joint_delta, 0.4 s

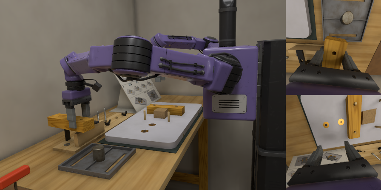R joints 150 72 48 122 -29 -115 88, 399 -297 189, 0 1 -100, 8 100 1, 71. L joints 113 49 67 88 -44 -102 55, 558 276 113, 0 1 -100, 21 98 1, 57. Torso joints 712. Base. Camera 63 969 363, 33 -92 -20, -95 -32 -6

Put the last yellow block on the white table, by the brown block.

R506501498496507488502500 L556469493687518538702490 T499 B500500500
